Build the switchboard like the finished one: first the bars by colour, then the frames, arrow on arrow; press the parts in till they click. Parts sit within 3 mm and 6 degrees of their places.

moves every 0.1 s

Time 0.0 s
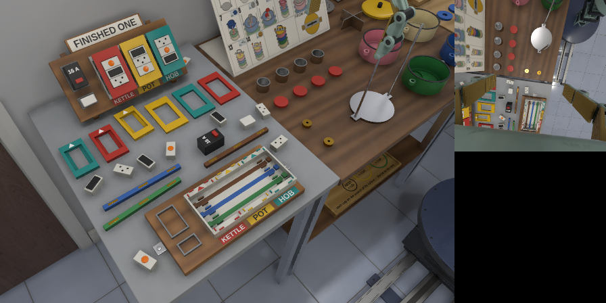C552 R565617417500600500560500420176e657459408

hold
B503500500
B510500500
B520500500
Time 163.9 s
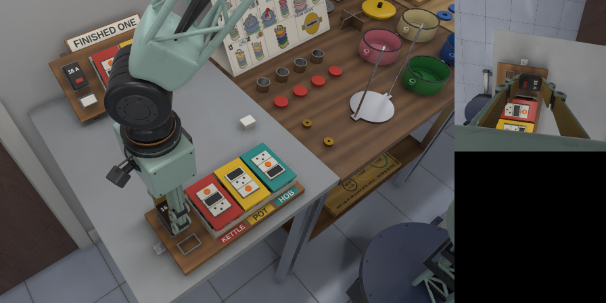C552 R475670341500600500440500580059e550494344

R500502500
R499501500
R498501500
hold
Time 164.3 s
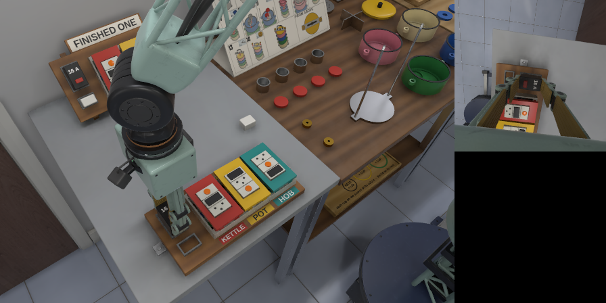C552 R475671341499600500440500580059e549495344

R499500499
R500503499
R500505500
hold
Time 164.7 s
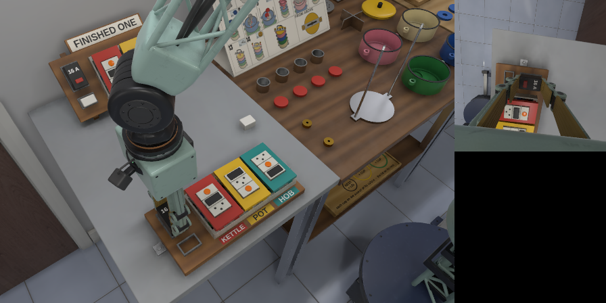C552 R475672341499600500440499580059e549495344

hold
R500501500
hold
R500502500
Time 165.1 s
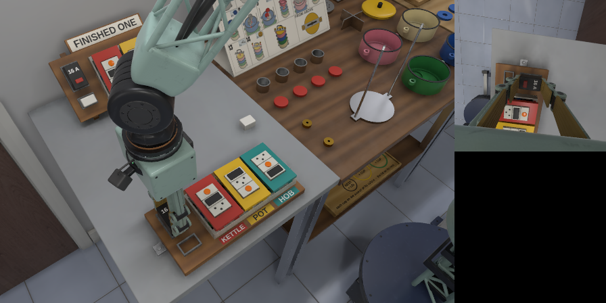C552 R475672341499600500440500580059e549495344

R500506500
R500510500
R500514500
R500515500
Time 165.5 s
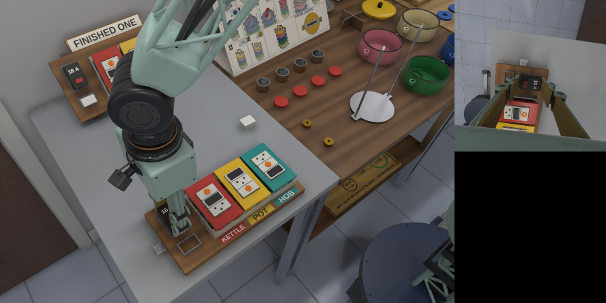C552 R475673341500600500440500580059e548496344

hold
R500511500
R500505500
R500502500
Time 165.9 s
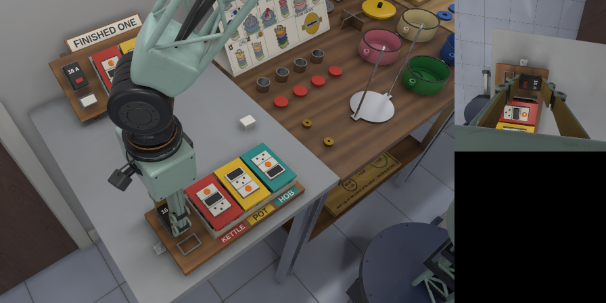C552 R475673341500600500440500580059e548496344

hold
hold
R500502500500500500510
R500502500500500500509
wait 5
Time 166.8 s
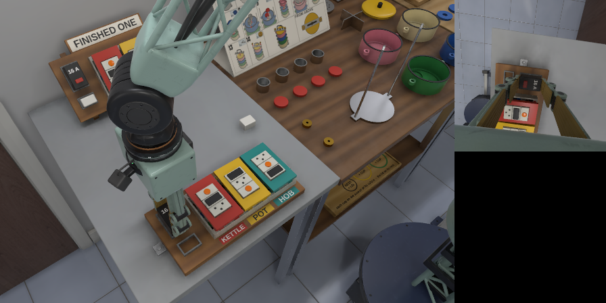C552 R475673341500600500440500580065e548496344

hold
R500495500
R500488500
R503479504499498502500
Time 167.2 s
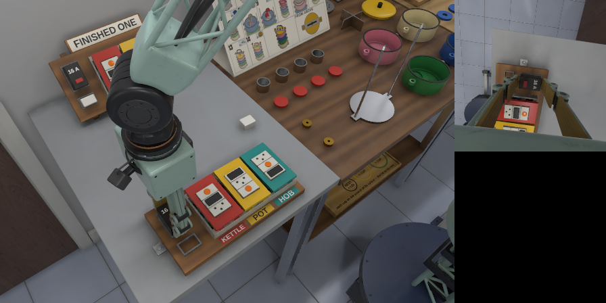C552 R475671341500600500440500580068e549495344

R508474510498495504500
R514475519498491507500
R518483524498487509500
R521491528500485511480
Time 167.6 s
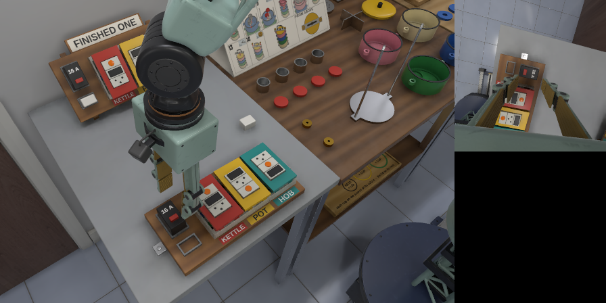C552 R480662348490599497431495572068e559483349

R522495529502485511500
R522496528504485510500
R519496526506486509500
R518498524507487508500
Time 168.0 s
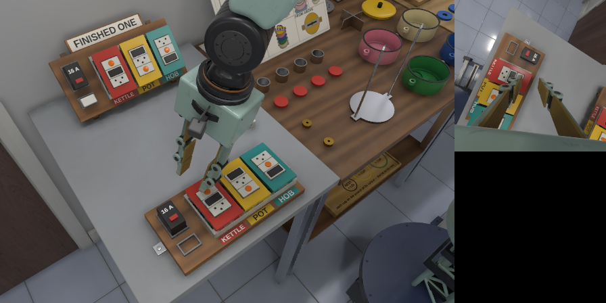C552 R489660360475597498419480555048e567475357

R516499520508488507500
R515501519509489505500
R515501519510489505500
R517502522511488505500
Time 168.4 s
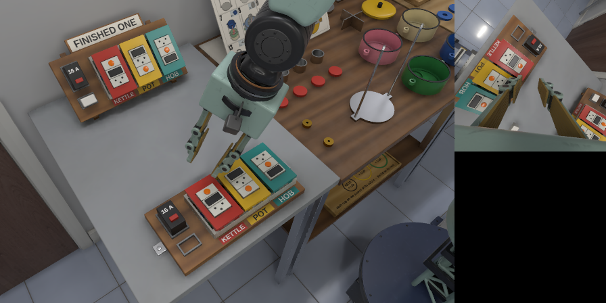C552 R494658367465594504414466538048e571471358

R519503525513488504500
R520503526516487503500
R522504528520485502500
R522504530523484501500
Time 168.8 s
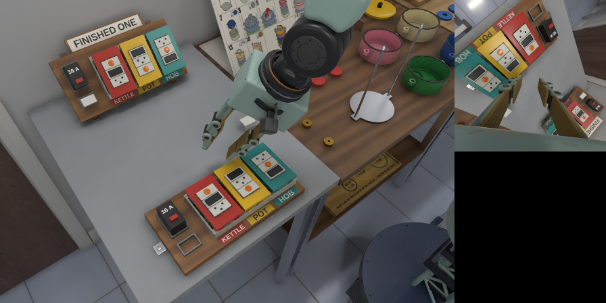C552 R502659378458589516411456512048e572471360

R523505530525484499500
R523506531526485497500
R523508531528485494500
R523510531529485491500
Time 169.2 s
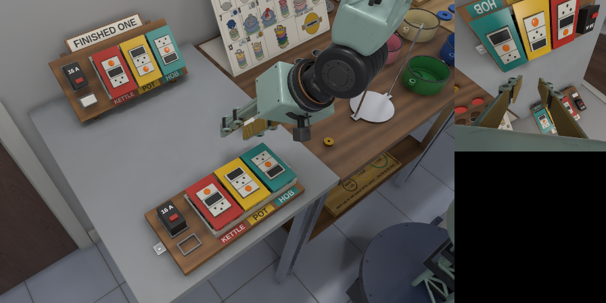C552 R512661390454582534412461475048e567475359

R524513531530485489500
R524518531528487487500
R522525529525490486500
R516527523519494489500
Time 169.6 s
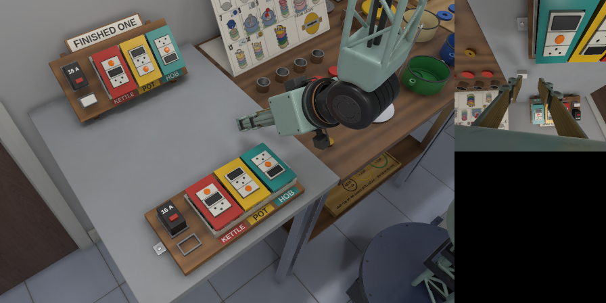C552 R521668403457573553416490447048e555488358

R508524514510498493500
R502516506
hold
R501502500501501499500
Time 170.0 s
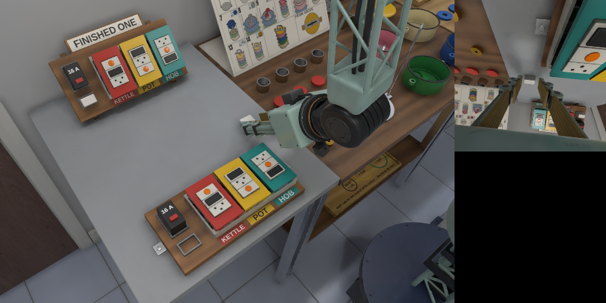C552 R523675406460571558417499444048e547497358

R501500500
hold
R498503502
R496509507
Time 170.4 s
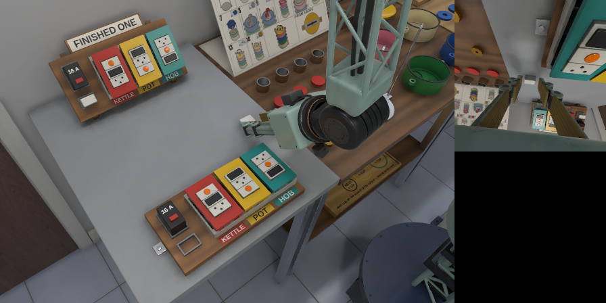C552 R523675406461571559417500445048e547498357

R495512510
R495511509
R497506506
R498504503
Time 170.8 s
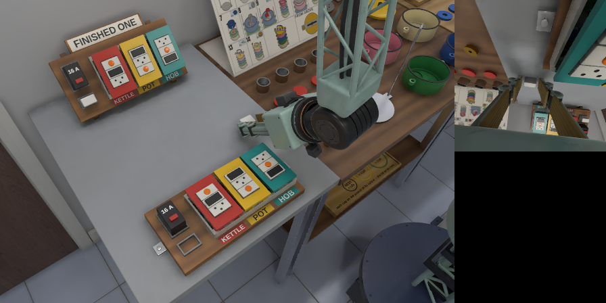C552 R521680410461571559416500445048e544502361

R499501501500500500460
R500500499500500500460
R500500500500500500460
R500499500500500500460
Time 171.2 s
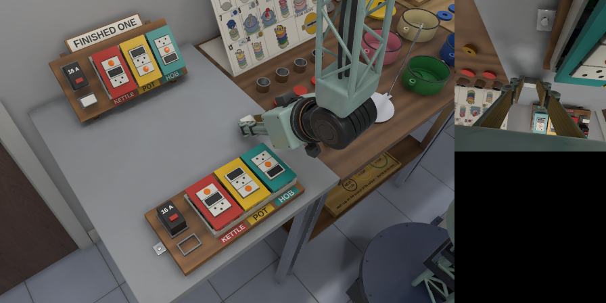C552 R521680410461571559416500445036e544502361

R500500500500500500464
hold
R500494499
R499483499500500501500
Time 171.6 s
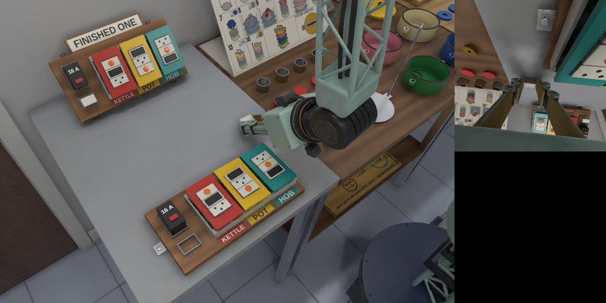C552 R521679410461571559416500445035e545502361

R497471492498503506500
R494464483495510512500
R491465475492515516500
R489473472490517518500
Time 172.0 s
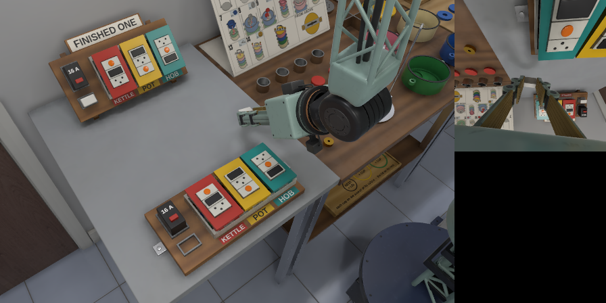C552 R519666404458569559412484456035e553489354

R488482473490518518500
R489486473489518518500
R490488473489518518500
R490490473488517518500
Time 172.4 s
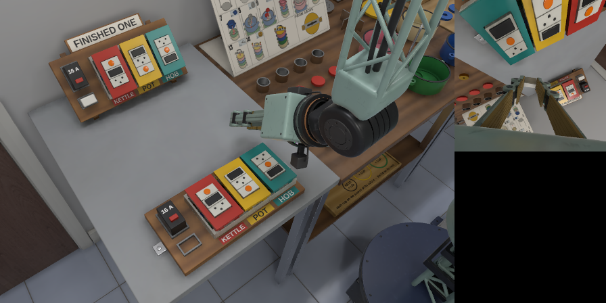C552 R515660394456567560411458481035e558485342

R489492474488517518500
R490493474488518517500
R490494473487518517500
R490495473487518517500
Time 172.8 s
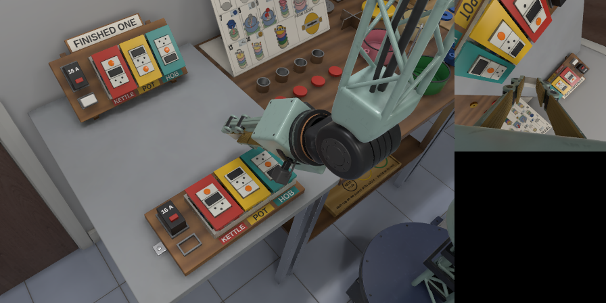C552 R510656381455566561427434517035e560483332

R490496474487518518500
R489497474487518518500
R490497474486518518500
R490498474486518517500
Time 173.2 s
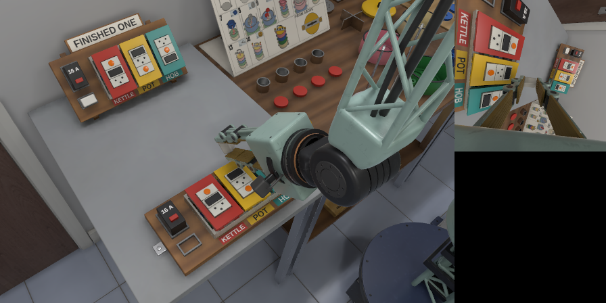C552 R506655370454565561455424547035e562483323

R490498473486518517500
R489500473486518517500
R489500473485518518500
R490501474485518518500
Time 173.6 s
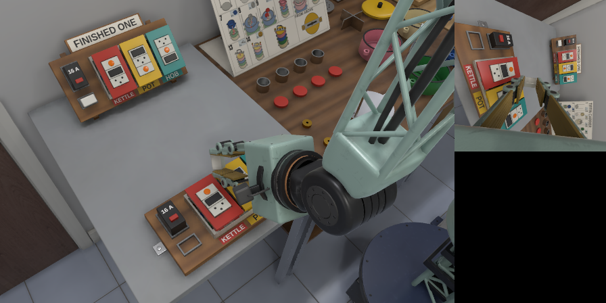C552 R501654359454566560490429570035e563483315

R490501474485519517500
R490503473485519517500
R489503472485519517500
R489504473485519517500
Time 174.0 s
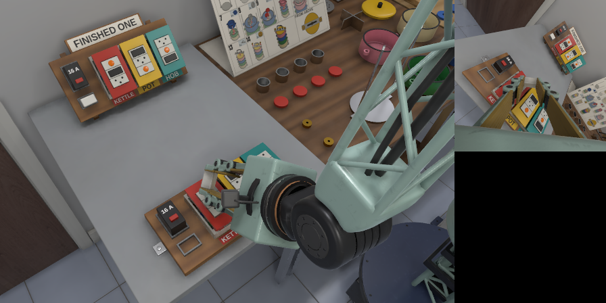C552 R497655348454566559528448580035e564485308

R489505473484520516500
R490507472484520516500
R490509471485519516500
R488512470485519516500
